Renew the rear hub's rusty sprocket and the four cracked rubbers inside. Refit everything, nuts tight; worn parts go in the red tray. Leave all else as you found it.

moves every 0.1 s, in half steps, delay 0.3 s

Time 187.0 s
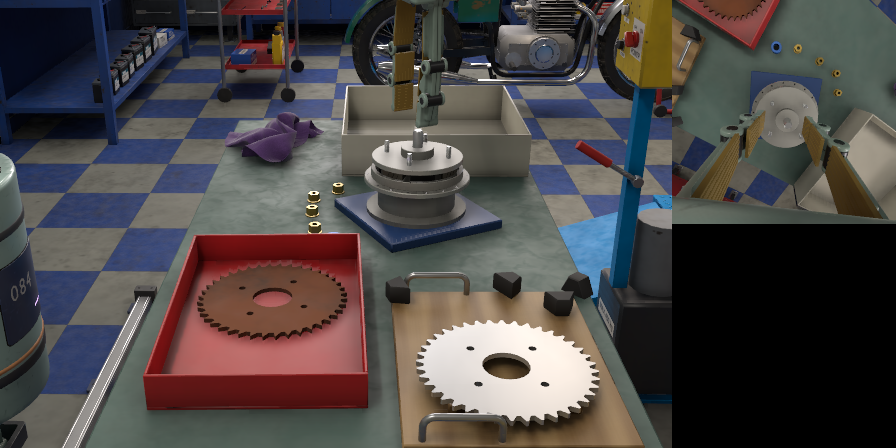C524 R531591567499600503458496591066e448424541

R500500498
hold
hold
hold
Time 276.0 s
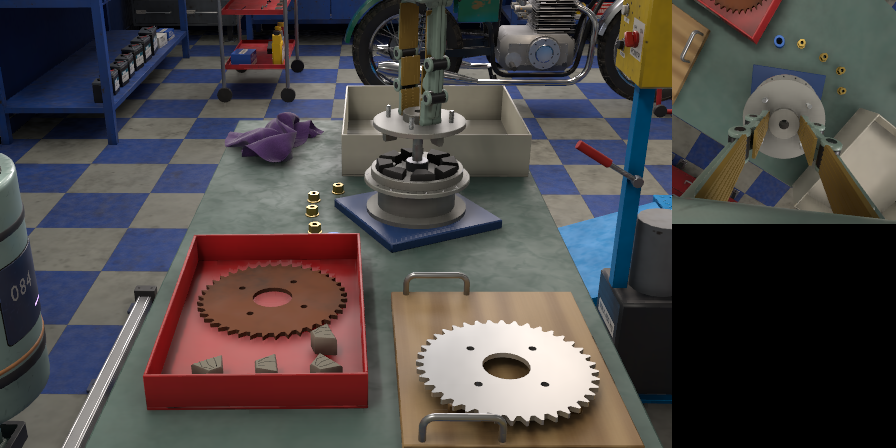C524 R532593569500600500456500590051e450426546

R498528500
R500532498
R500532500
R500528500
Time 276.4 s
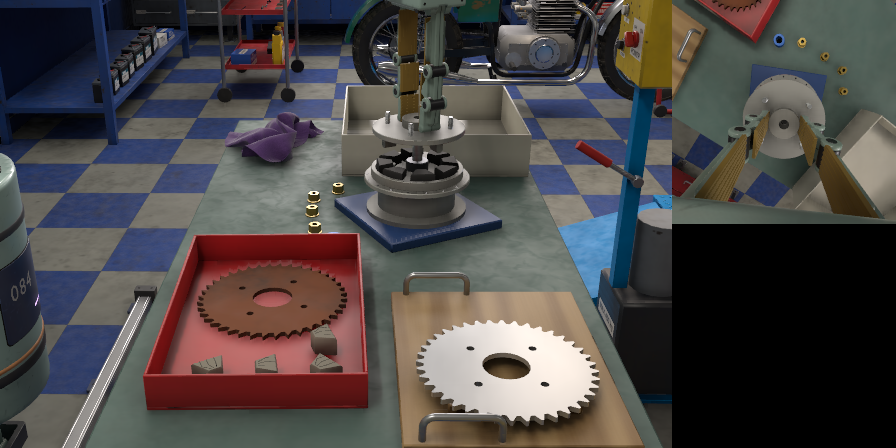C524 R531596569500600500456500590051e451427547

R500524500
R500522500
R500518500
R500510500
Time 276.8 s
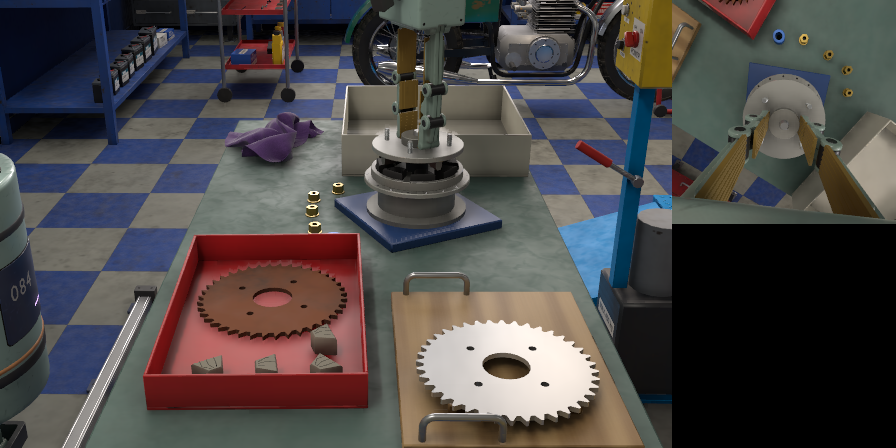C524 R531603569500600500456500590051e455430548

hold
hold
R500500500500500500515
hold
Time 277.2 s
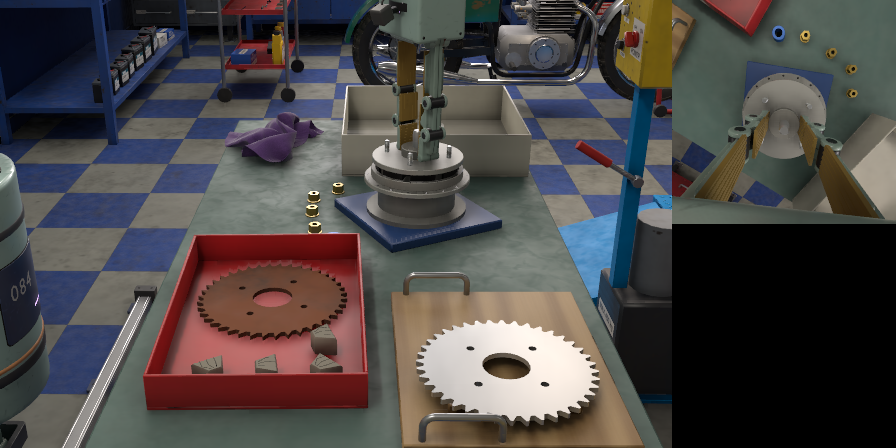C524 R531607569500600500456500590051e458433549

hold
hold
R500498500
R500478500
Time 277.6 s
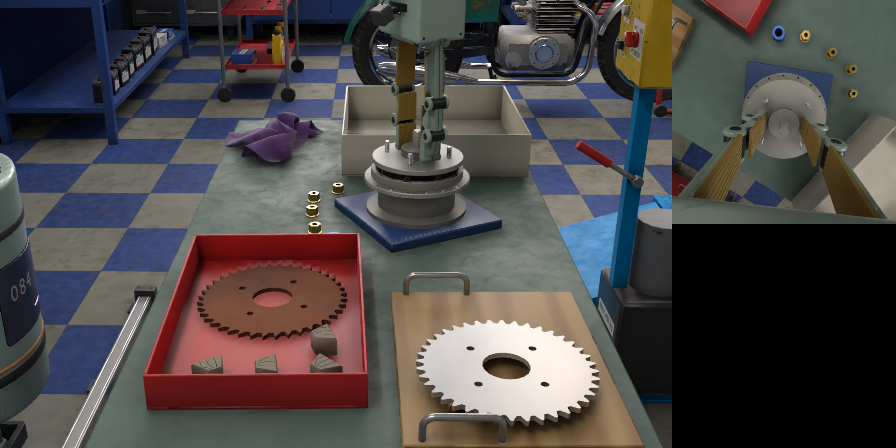C524 R532607569500600500456500590066e458432549

R499458494
R503444463506502501500
R509446426514506502460
R513462397523508505460
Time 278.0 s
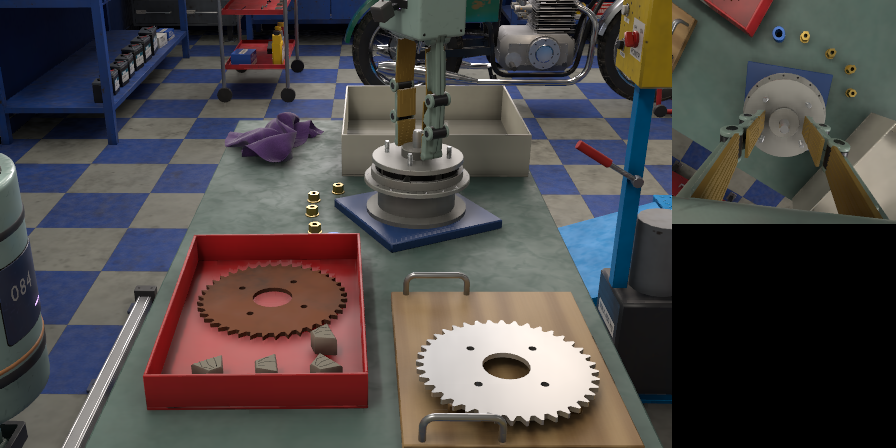C524 R532603569500600500456500590066e455430548

R514478389527508506460
R515494386525508506460
R515500385523508505469
R515502385521508505500
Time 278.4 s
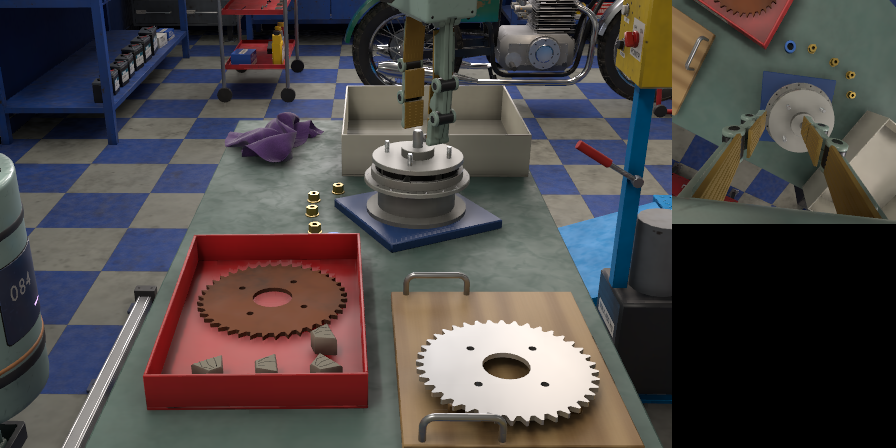C524 R533595554499599511459490591056e452426537

R515506385519508505500
R516510386519506505500
R514512389517506504500
R516512386515506504500
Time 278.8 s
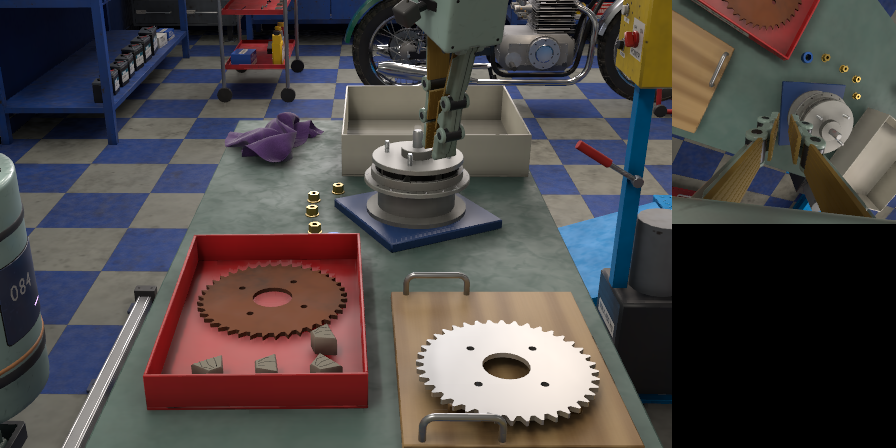C524 R537595528496595530465471589018e458430511

R514514387515506504500
R514516387515506504500
R514518389517506504500
R514518389517504506500
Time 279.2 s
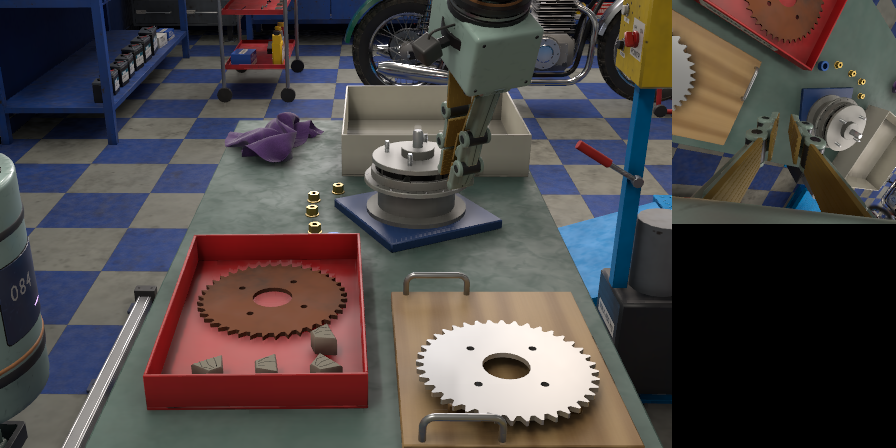C524 R540597505495591542470459586018e463437492

R516522388515504506500
R516524388515506506500
R514524391515506504500
R514526389517506504500
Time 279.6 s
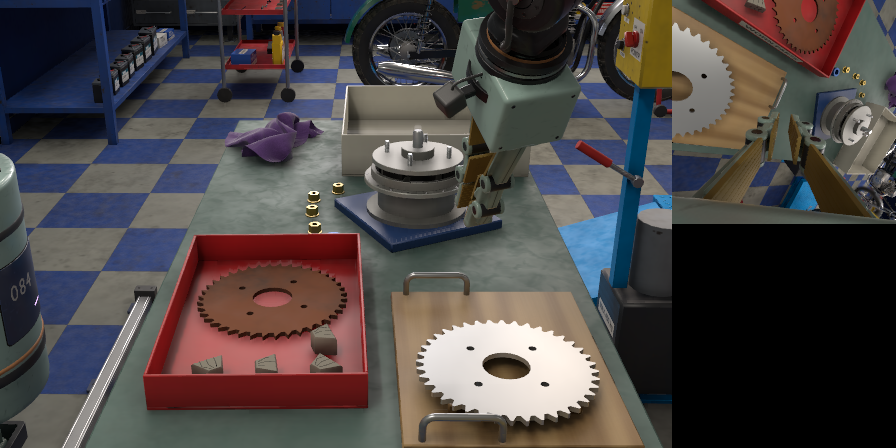C524 R543601481493585553475447581018e469449472

R514528391517506506500
R514530391519506505500
R514532393519506505500
R515536395519506507500
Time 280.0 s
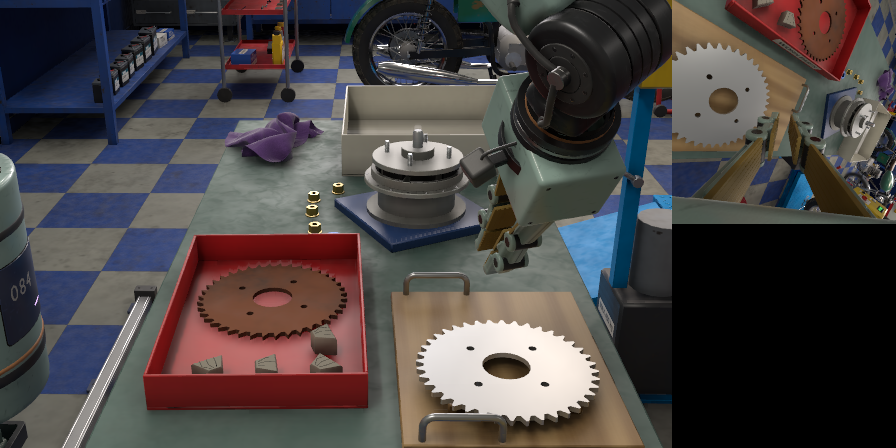C524 R545605459492577563480437575018e473466453

R513538399519506507500
R512540407521504507500
R512538417521506507500
R511546428521506507500
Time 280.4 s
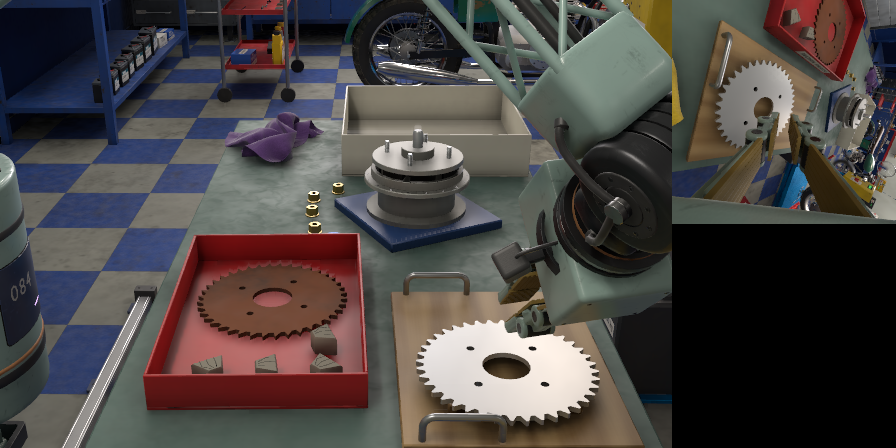C524 R548611439491569572485428568018e476483438

R509556440517504506500
R506566447515504506500
R505550469510504502500
R502524488
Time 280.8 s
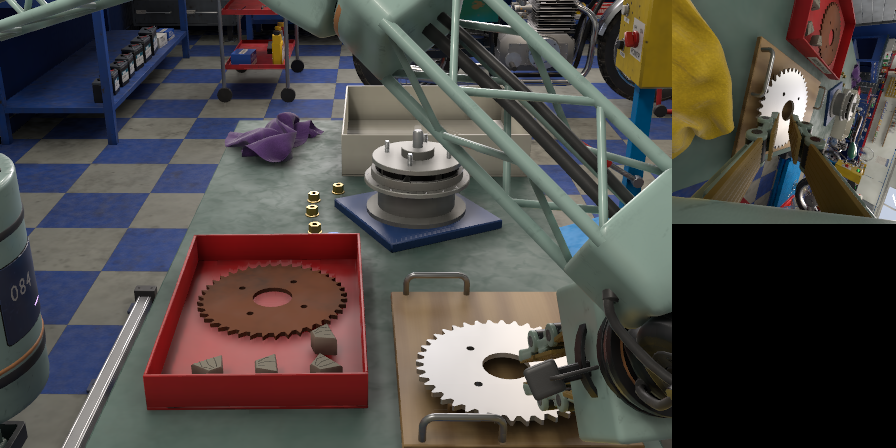C524 R550620420489557581491418557018e479518420

hold
R503500504
hold
hold
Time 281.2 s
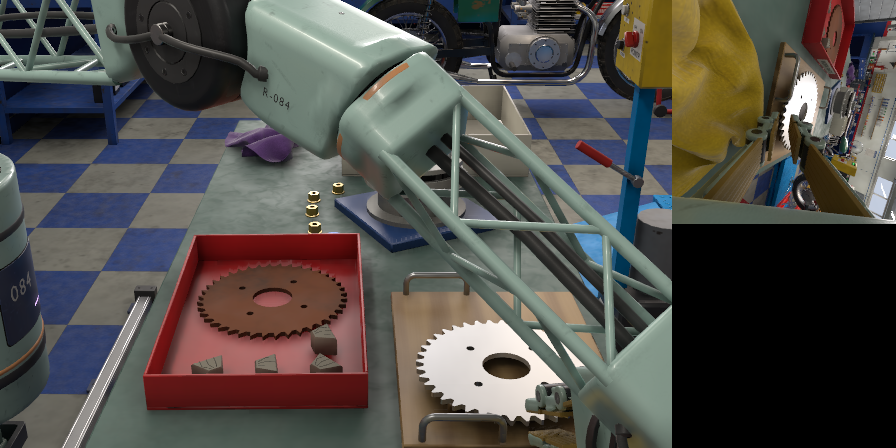C524 R551626416490553584493415552018e479531415

hold
R502500500
hold
R502500500
hold
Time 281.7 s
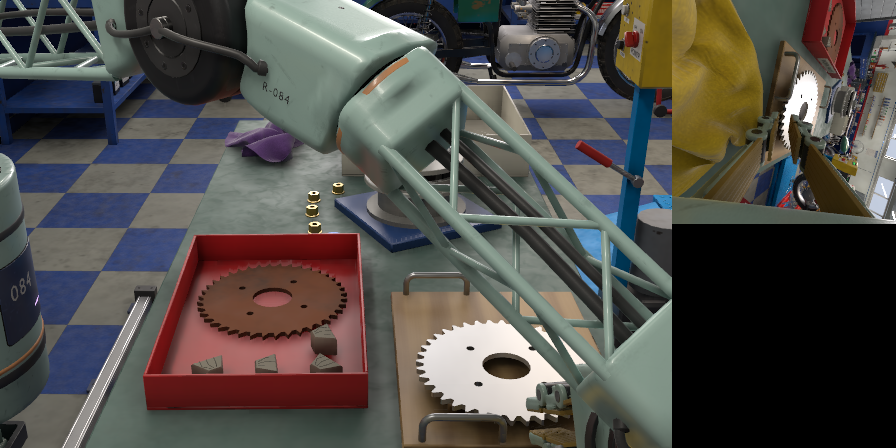C524 R551627416490553584493415553018e480531416

hold
R498512514
R496522525
R495522531
R494512525
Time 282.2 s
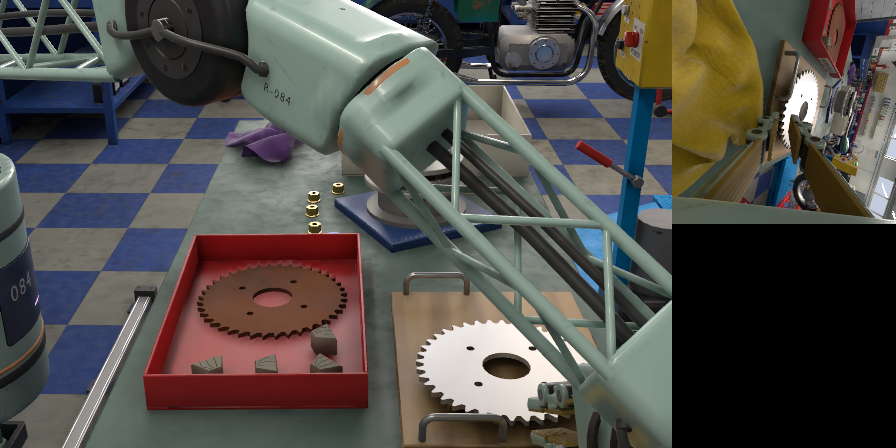C524 R551627417490553584493415553018e480530416

R497504521
R499502518
R500502512
R499502506
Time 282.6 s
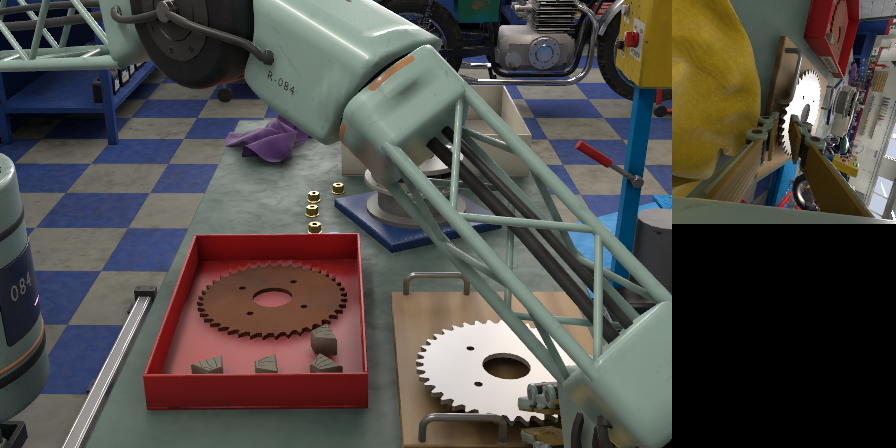C524 R550631422490553584493415552018e481527418

R500502502500500502482
hold
hold
hold
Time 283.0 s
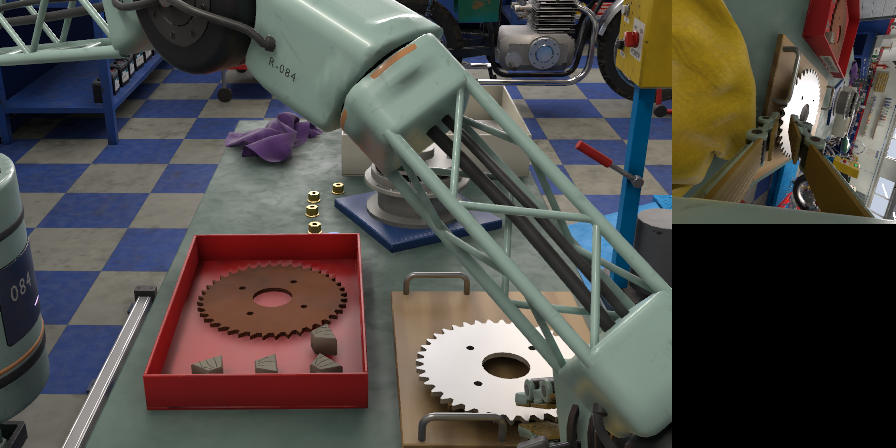C524 R550631424490553584493415553018e481526418

hold
hold
hold
hold
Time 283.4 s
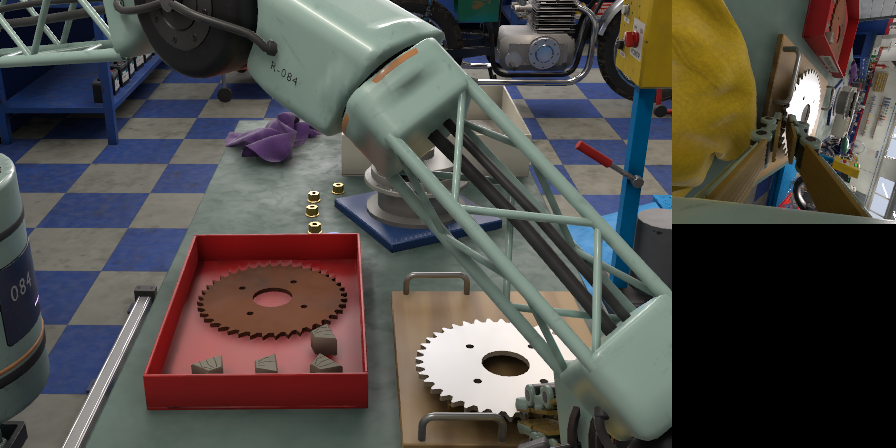C524 R550631424490553584494415553009e481526418

R500488502
R501474504
R499452508
R498436514
R497424521
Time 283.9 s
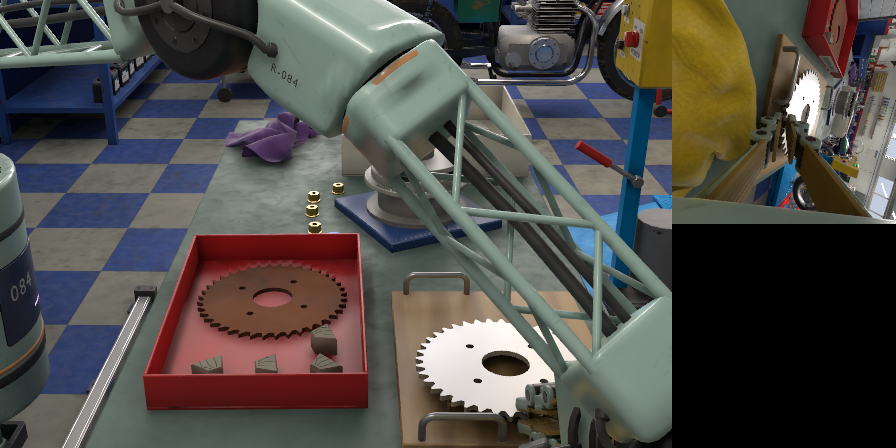C524 R550630424489552584494415552008e481525419

R496420527497498496500
R495424533491498495500
R493430537483498496500
R494436539473498498500
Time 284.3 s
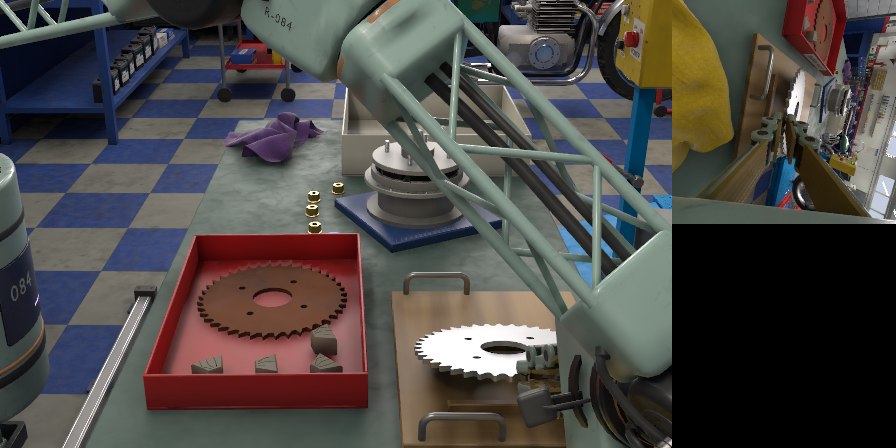C524 R550617428490553584495415553006e479511423

R496440539467498499500
R494444543463498497500
R493448546461498498500
R492450552461498498500
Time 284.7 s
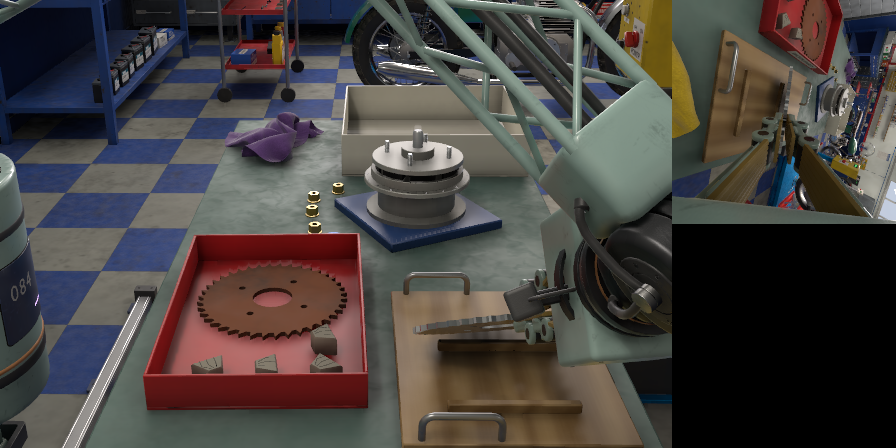C524 R549606434492562578492421561005e476492430

R492454556461498498500
R493458562461496498500
R494462566461496498500
R494468566462498500500
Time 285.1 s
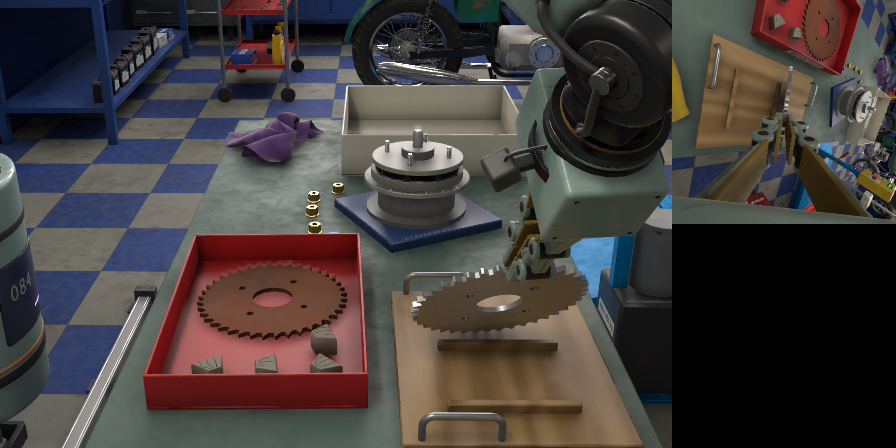C524 R547595445495582557490443582005e467458454

R492474566464500499500
R492482558469500498500
R494488543478498499500
R498492525488498502500
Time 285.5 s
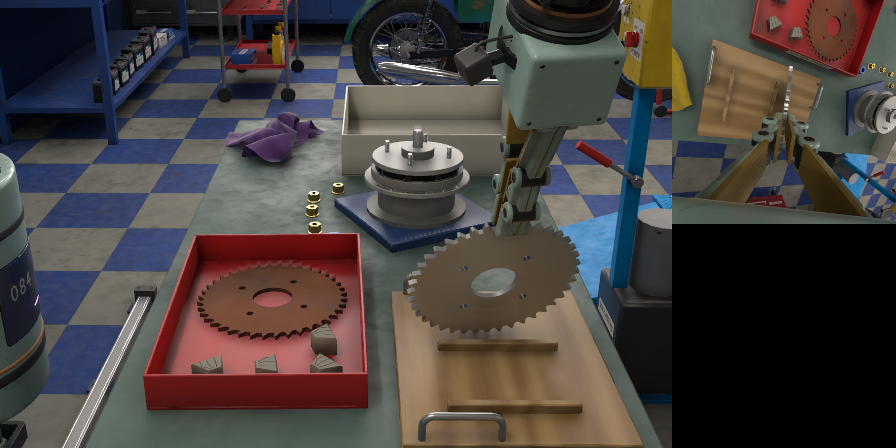C524 R546588458498595531488469594005e459439476

hold
hold
hold
R500498500500500502510
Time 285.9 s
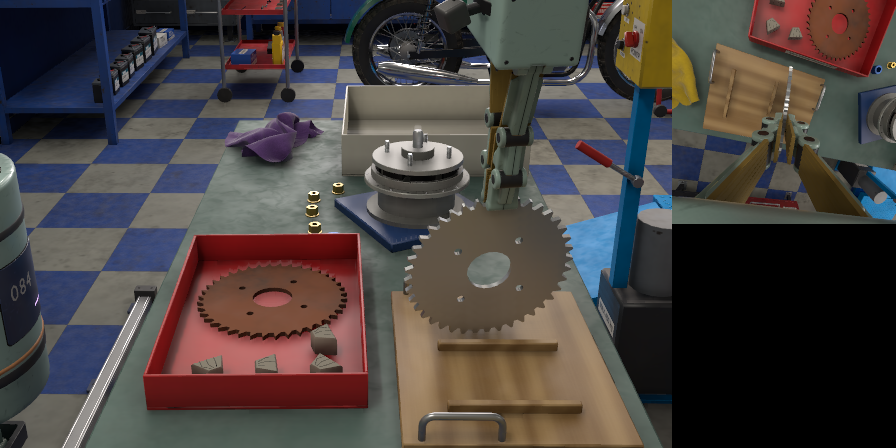C524 R545586466499599516487484598005e456433486

R499504504502500502508
R497510509506500501500
R495520507510500499500
R493526505511502494500
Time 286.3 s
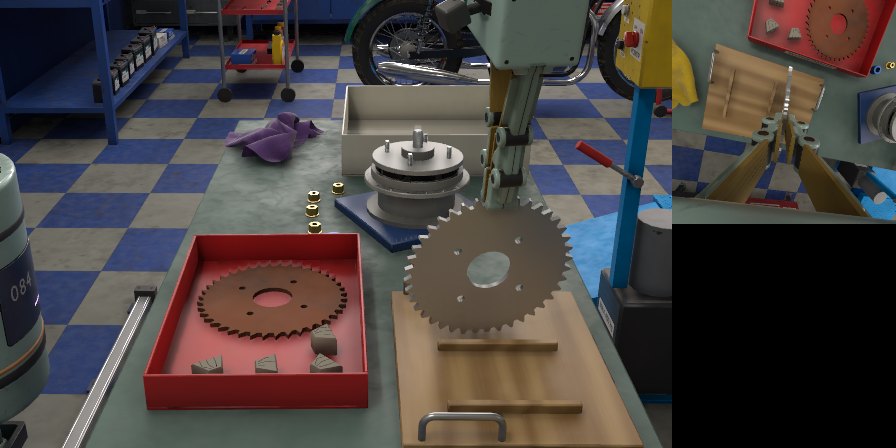C524 R545586466499598517487483598005e456434485

R488530502510504484500
R488534504507504479500
R485534506504504475500
R486534504502504475500
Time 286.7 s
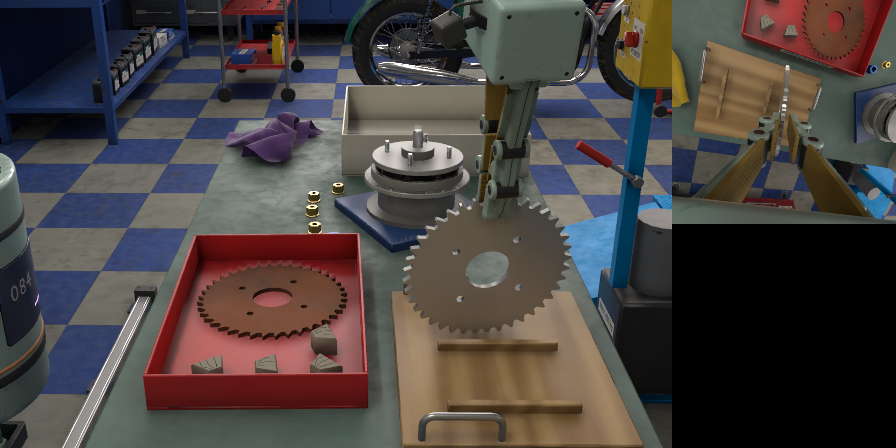C524 R544590467501597523488477597014e456435482

R488524502502504484500
R494508501499502494486
R500502498492502499500
R502502498488502500500
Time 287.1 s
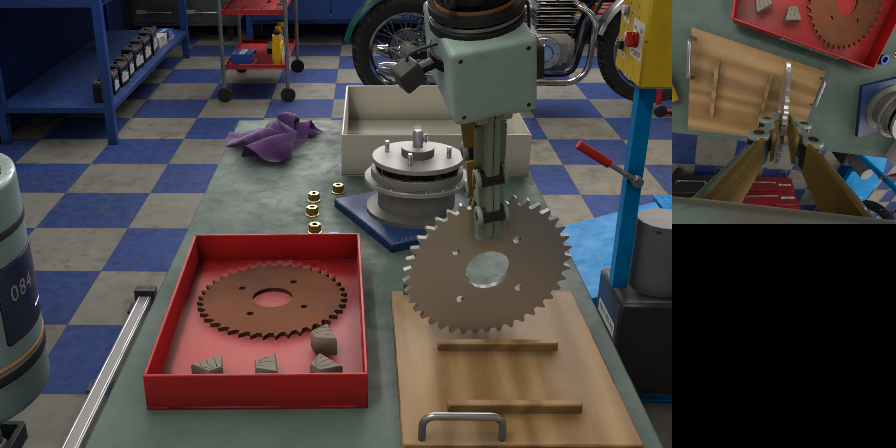C524 R541598468518595526486476596014e451432480

R502502500490502499500
R502500500
hold
hold
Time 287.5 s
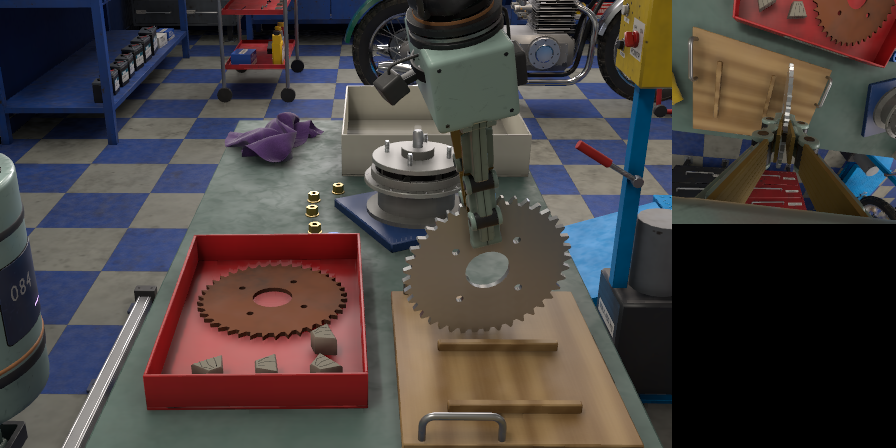C524 R541598468520596521488482597006e451430482

hold
hold
R499488506505498503500
R500474512513496504500
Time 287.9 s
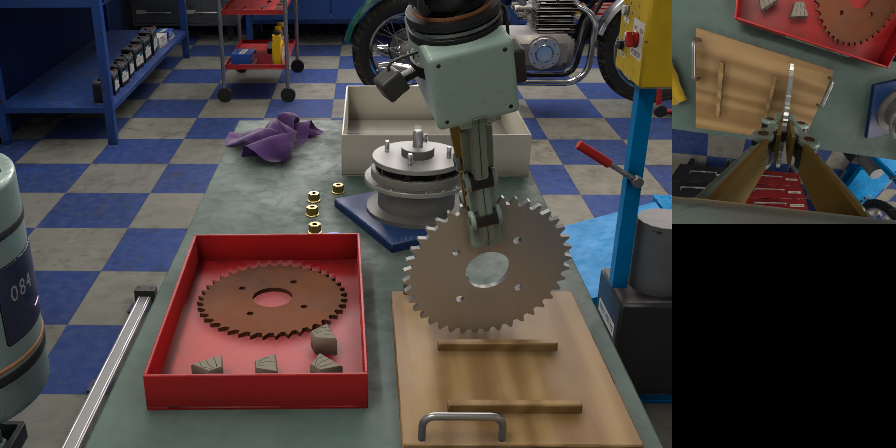C524 R541598468520596520488482598005e451430482

R502462524524494509500
R501456534532492509500
R501452544534492511500
R500456555536492511500
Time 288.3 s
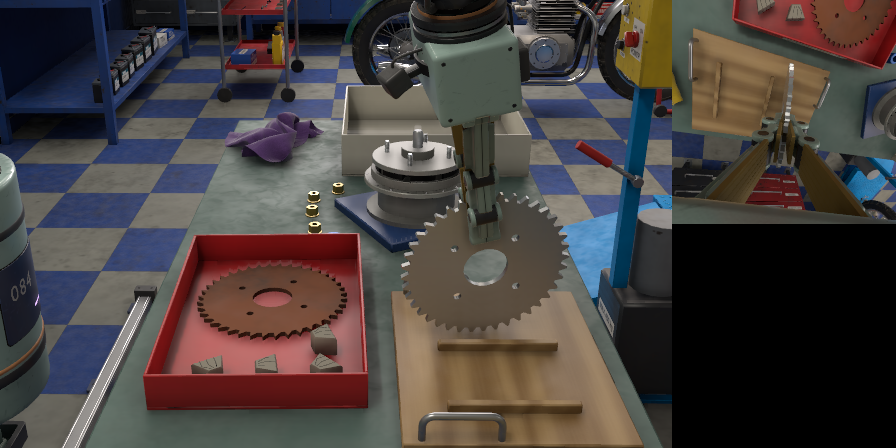C524 R540596470516595525487477596005e452432481

R500462565536490511500
R499472573536490511500
R500476581536488513500
R498478585536488513500
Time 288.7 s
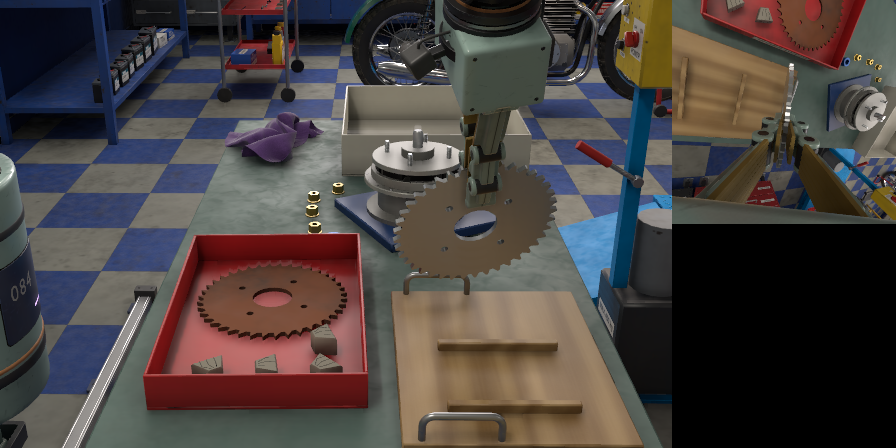C524 R540589478505589545484456589005e455436477

R499482591538488513500
R498484595539488514500
R498488597539488514500
R498492597539488514500
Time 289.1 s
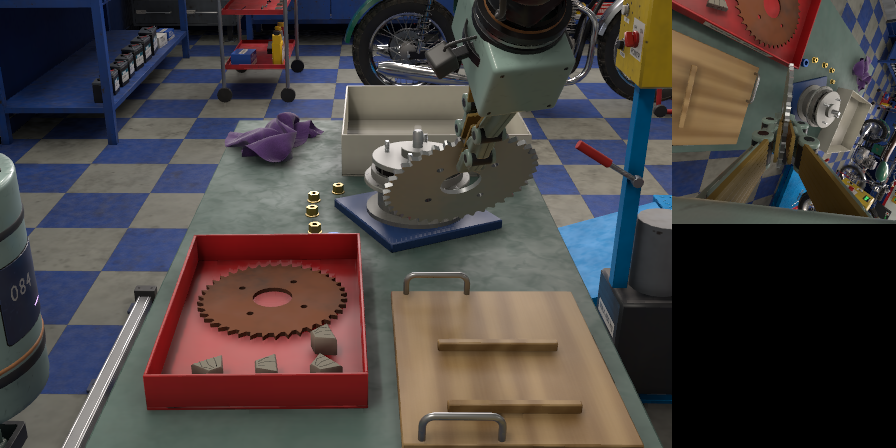C524 R540585496491574566483433572005e467446475

R497496600541488514500
R497496600541490514500
R498500597541492514500
R498502593540494512500
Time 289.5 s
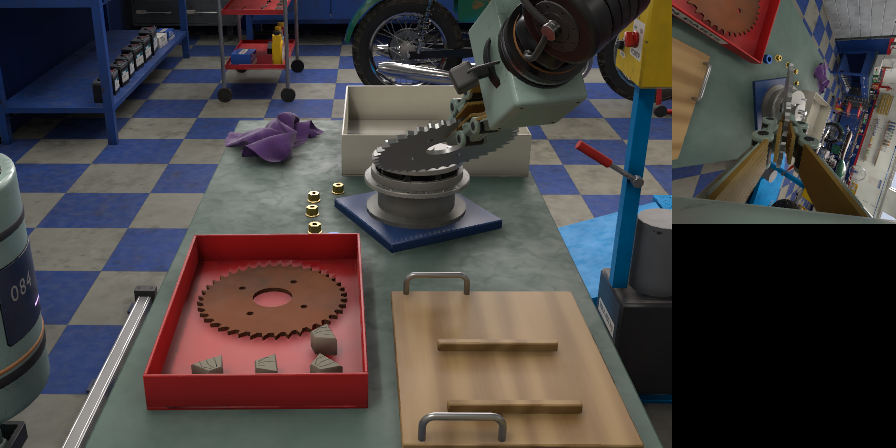C524 R540584516477554581484416552005e480459478

R497508587543494514500
R496510583541494514500
R498518579537494515500
R495522574530496512500
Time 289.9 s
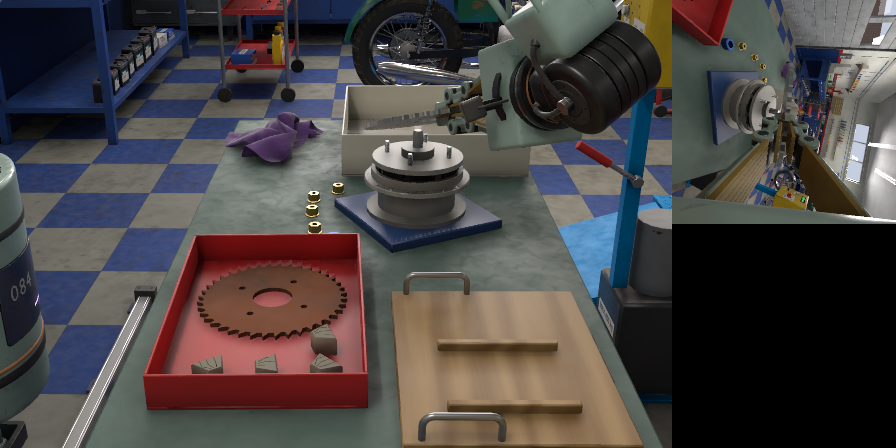C524 R539585535468530590490405528005e493474482

R495534559519498507500
R494542541
R497546521
R499544506
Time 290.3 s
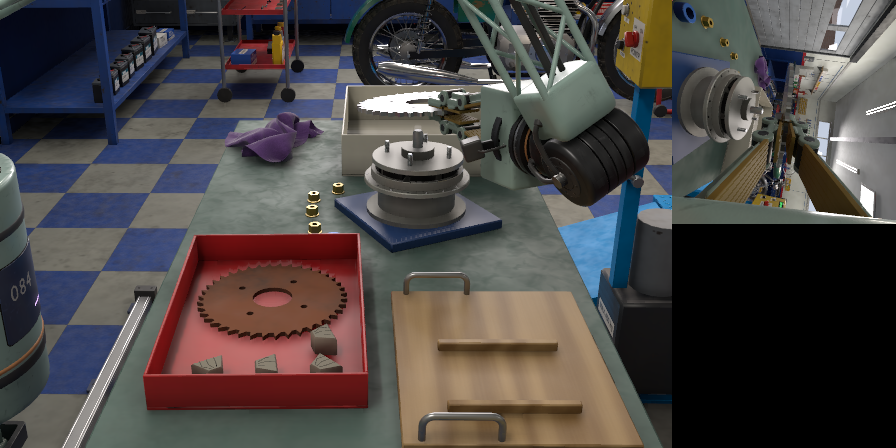C524 R539591551463508592497400507005e503490489

R500540500
R500532500
R498516500
R498504500
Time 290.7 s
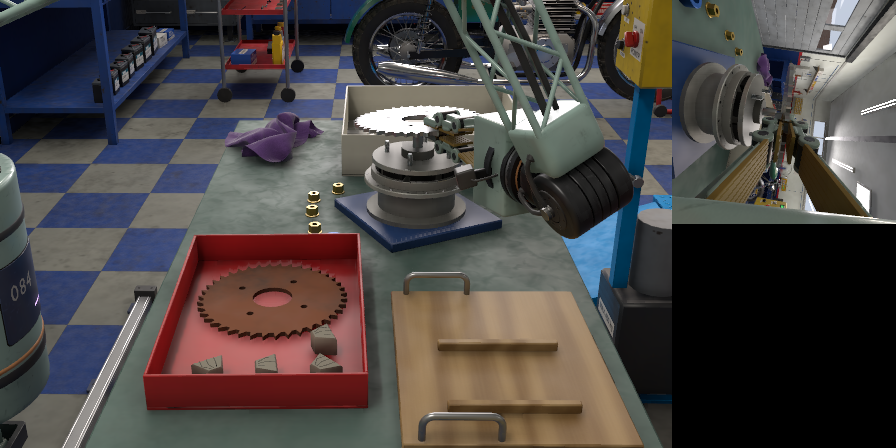C524 R538601555462507592497400507005e506497490

hold
hold
R500494500507498503500
R500496500509500505500
